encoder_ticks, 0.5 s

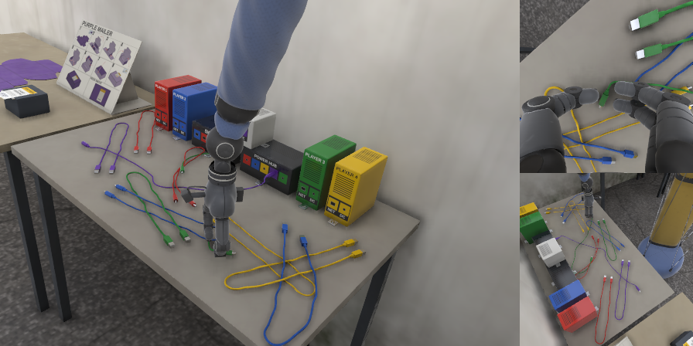R joints 66 99 -120 109 -37 -12 83, 256 -734 29, -1 1 -100, 98 18 -1, 22, tips 0 -23 158, 15 21 160, -15 22 160. Torso joints 919. Base. Camera -518 -732 673, 86 -9 -50, -4 -99 11
2796,3178,680,3292,1626,1913,2988,22,0,-23,158,15,21,160,-15,22,160,919,0,0,2048

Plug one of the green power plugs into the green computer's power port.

2779,3151,660,3273,1667,1911,2993,23,0,-23,158,15,21,160,-15,23,160,919,0,0,2048
